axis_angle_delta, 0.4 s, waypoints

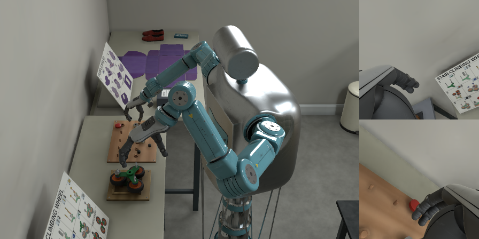R 314 -601 68, 0 0 -100, 88 -48 0, 34, tips 15 22 124, 23 71 125, 6 71 125. L 464 328 593, 0 0 -100, -100 0 0, 96, tips 15 12 123, 21 -106 124, 4 -106 125. Base. Camera 668 1327 1437, -24 -78 -58, -96 29 0

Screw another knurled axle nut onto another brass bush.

right position: -0.9 -2.2 -1.0; rotation: -0.04 -0.11 0.99 3.8; thumb: -0.1 0.0 0.0; index: 0.0 0.0 0.0; middle: 0.0 0.0 0.0
left position: 0.0 0.0 0.0
base: 0.0 0.0 0.0
